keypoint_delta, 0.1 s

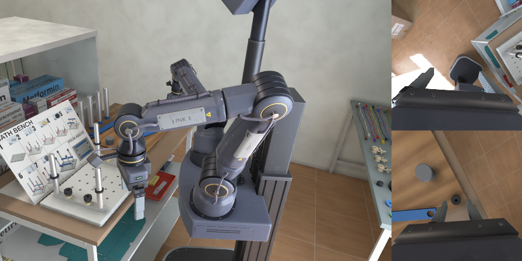R -67 826 1777, -9 99 8, 70 0 72, 46. L -119 552 631, 0 100 0, -44 0 90, 110. Base. Camera 1618, 4 47 88, 100 -8 0

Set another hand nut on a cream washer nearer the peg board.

R500506499500500500501500500 L500500500 B500500500
